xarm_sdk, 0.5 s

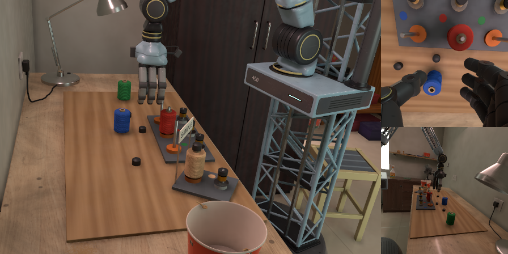R 587 -111 164, 0 0 -100, 29 96 0, 63, tips 0 -44 176, 30 42 178, 0 42 178, -30 42 178. Camera 1171 1009 623, -52 -75 -41, -85 52 11
arm.set_servo_cartesian([587.0, -111.3, 163.8, 179.8, 0.0, 163.4])
arm.set_gripper_position(351)
arm.move_thumb(0.0, -44.0, 175.9)
arm.move_index(30.3, 42.4, 178.1)
arm.move_middle(0.0, 42.2, 178.1)
arm.move_ring(-30.3, 42.3, 178.0)

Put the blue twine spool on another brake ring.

arm.set_servo_cartesian([648.8, -162.5, 130.7, 179.9, 0.3, 163.3])
arm.set_gripper_position(354)
arm.move_thumb(0.0, -44.3, 176.0)
arm.move_index(30.3, 42.9, 178.2)
arm.move_middle(0.0, 42.6, 178.2)
arm.move_ring(-30.3, 42.7, 178.0)
